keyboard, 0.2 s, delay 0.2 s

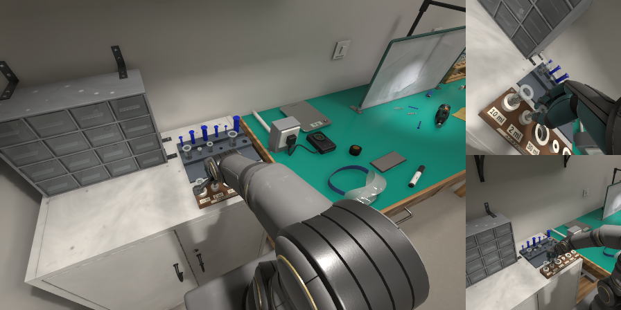R -60 534 413, 3 100 7, -40 -6 91, 5, tips 13 28 104, 20 46 105, 5 47 105. Base. Head -24 46. Camera 603, 0 72 70, 100 0 0

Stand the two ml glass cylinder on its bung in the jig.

> f5 x5
